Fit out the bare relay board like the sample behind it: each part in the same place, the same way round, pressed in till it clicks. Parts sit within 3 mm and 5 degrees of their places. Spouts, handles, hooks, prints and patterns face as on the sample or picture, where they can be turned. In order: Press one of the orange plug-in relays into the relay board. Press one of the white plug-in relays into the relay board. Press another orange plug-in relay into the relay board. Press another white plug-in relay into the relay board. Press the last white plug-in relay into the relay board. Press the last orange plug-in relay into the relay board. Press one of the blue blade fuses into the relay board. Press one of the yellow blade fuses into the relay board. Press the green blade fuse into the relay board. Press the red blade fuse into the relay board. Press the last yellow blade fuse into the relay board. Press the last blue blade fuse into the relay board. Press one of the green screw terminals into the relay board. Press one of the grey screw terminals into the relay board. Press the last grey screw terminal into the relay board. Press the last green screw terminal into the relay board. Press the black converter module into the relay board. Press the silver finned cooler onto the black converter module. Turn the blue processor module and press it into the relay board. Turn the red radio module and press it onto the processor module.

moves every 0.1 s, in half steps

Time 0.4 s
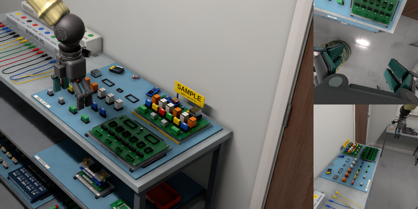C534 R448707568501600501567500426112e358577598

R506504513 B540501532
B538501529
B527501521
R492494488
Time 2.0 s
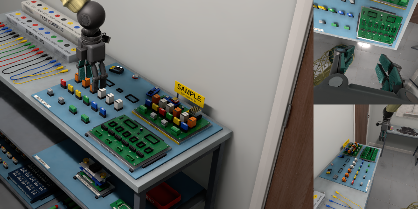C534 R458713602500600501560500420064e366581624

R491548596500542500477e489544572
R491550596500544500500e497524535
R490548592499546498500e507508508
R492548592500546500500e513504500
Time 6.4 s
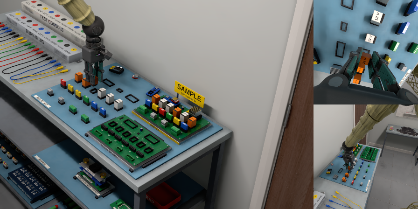C534 R449762690500600500428500431027e381615653

R527448455
R541472429
R552488412
R555496403
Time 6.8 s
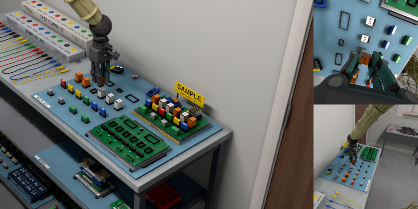C534 R459756675500600500428500431027e386608644

R554500401
R557500402
R556500400
R556500400
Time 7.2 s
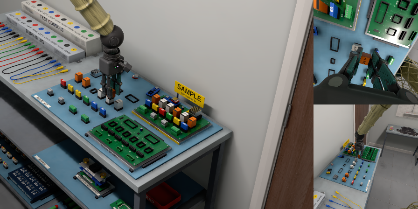C534 R471756653500600500428500431027e398605632

R557498402
R557498402
R557500402
R556500400
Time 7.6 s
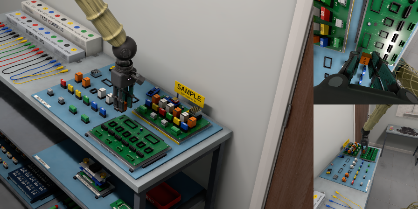C534 R484756632500600500428500431027e409605618

R558500399
R557498402
R555498403
R555498403
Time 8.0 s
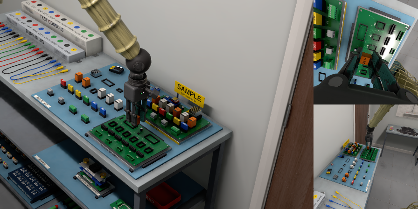C534 R495756614500600500428500431027e419606605

R553502403
R551506410
R541514429
R528522452
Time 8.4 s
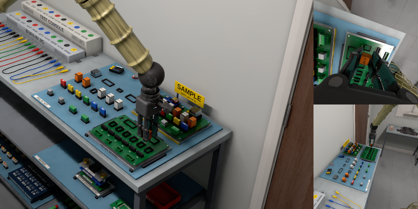C534 R507758594500600500428500431027e427610592

R513524476
R502520493
R498512501
R498506501
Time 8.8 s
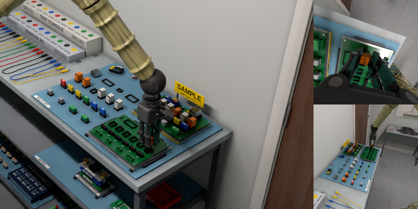C534 R508762592500600500428500431027e430613591

hold
hold
hold
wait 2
R497498503
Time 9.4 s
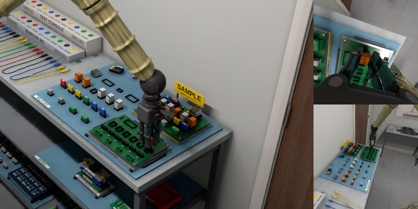C534 R508763592500600500428500431027e430614591

hold
hold
hold
R501510502
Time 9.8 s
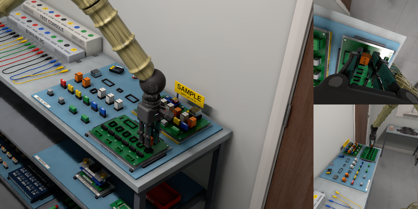C534 R508763592500600500428500431027e430613591

R501522504500502500500
R502522506
R500512506
R495506504
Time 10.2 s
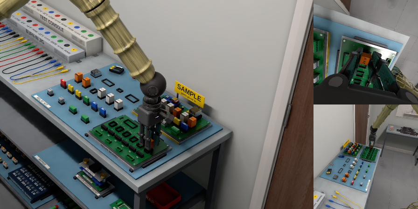C534 R508766592500600500427500432027e432616592

R494508500
R494508496
R498508494
R501508497
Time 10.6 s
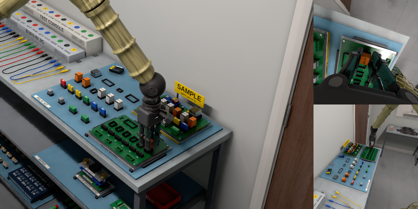C534 R508766592500600500427500432027e432616591

R505510502
R501516504
R499524503
R499534503
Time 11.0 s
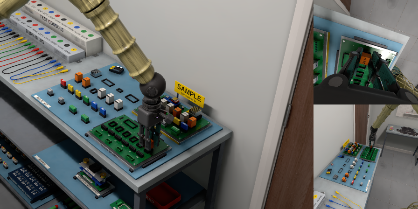C534 R508766592501600500427500432027e432616591

R499542503
R499538503
hold
hold
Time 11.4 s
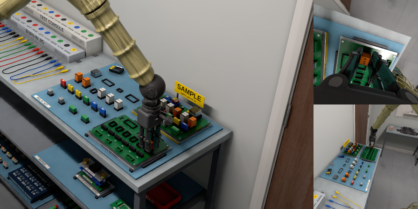C534 R508768592501600500427500432027e433618592

R499514503
R499498503
R499494503
hold
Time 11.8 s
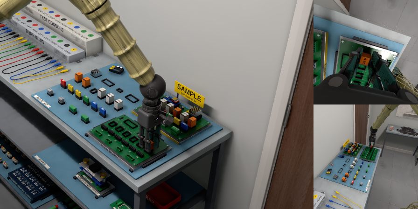C534 R508768592500600500427500432027e432617592

hold
R498494505501500502510
R498494505501500502508
hold
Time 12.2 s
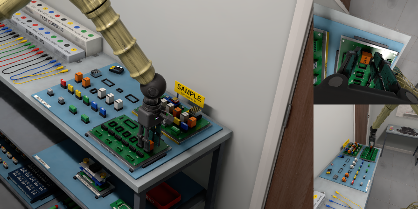C534 R508767593500600500427499432035e432617592

hold
R499490498
R500474500
R494464513
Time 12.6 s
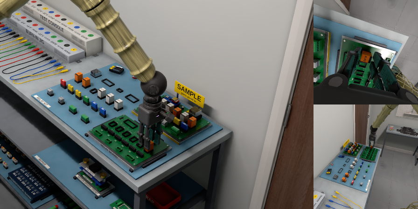C534 R508764593499600500427500432035e431615592

R485466531
R475476555500500500513
R464488580
R458496593
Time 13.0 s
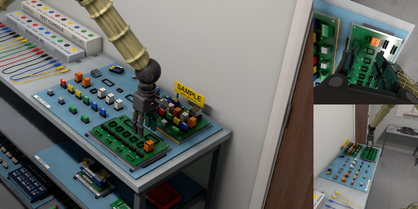C534 R502759606500600500427500432048e425611599

R455498596
R456498598500498500500
R457498597
R457500597
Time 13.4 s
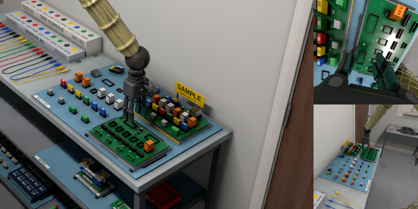C534 R493759626500600500427500431048e418610613

R457500595
R455500596
R456498598
R459500595
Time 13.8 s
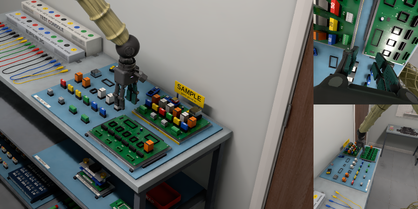C534 R484759645500600500427499431048e409611626

R461502588
R468508572
R476512553
R486516532
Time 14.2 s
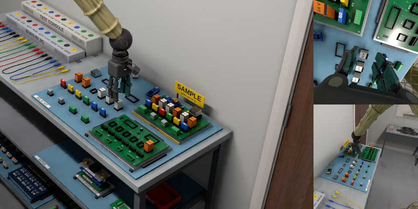C534 R477761661499600500428499431048e403613635

R494518513502500499500
R499514503
R499510498
hold
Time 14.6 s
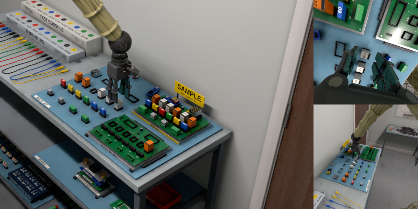C534 R476764662500600500427500431048e404615637

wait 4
R500500500
hold
hold
R500516500
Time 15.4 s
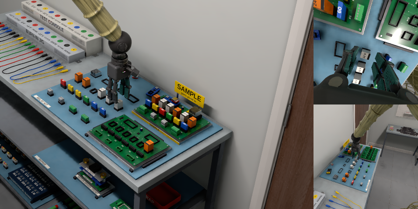C534 R476764662500600500428500431048e404615636

R500532500
R501536502
R501526502
R498516501
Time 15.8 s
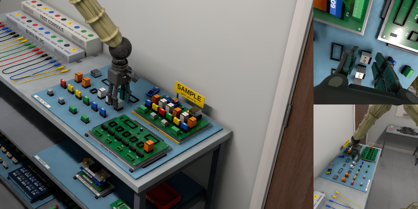C534 R477771662499600500427500431048e406619638

R498508501
hold
hold
R499500498500500500460
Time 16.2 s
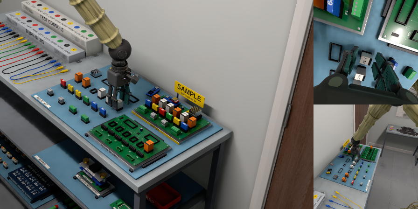C534 R476772662500600500427500431048e407620638

R499500498500500500460
R500498500500500500460
R500498500500500500470
R498496501
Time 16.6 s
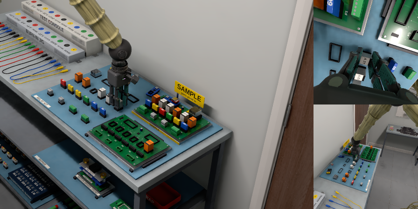C534 R477772662499600500427500431027e407620638

R498480501
R500458500
R502438495
R504432486
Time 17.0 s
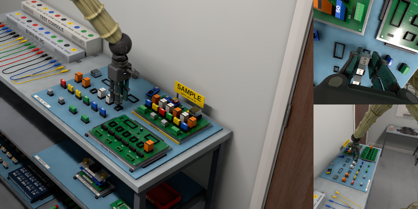C534 R477764662500600500428500431027e404615636

R511446464
R521466440
R531484419
R536494407
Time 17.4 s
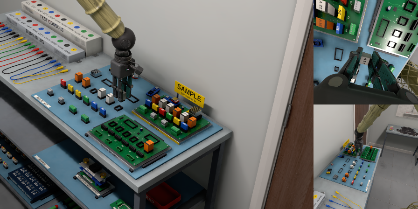C534 R481756650500600501428500431027e405608628

R537500400
R536500403
R536500403e535494437
R536500403e535496435
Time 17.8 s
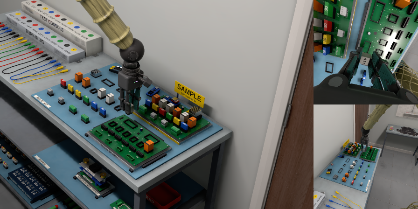C534 R489756629499600501428500431027e414607614

R536498401e533498438
R534500403e530500441
R534504410e530504445
R529508420e530508452
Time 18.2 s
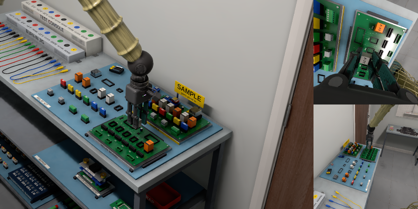C534 R497757608499600501428500431027e421607601

R522516442e526512466
R513524464e521518480
R505522483e514516493
R501516496e508512499
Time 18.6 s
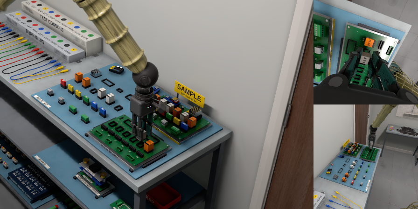C534 R501761599500600501427500431027e426610595

R498510501e505508502
R498506501e503504501
Re502500499
R498500501
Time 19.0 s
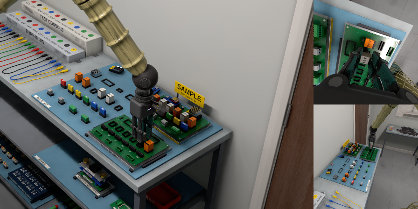C534 R501763599500600500427500431027e427611595

hold
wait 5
R499498503
hold
R498498501
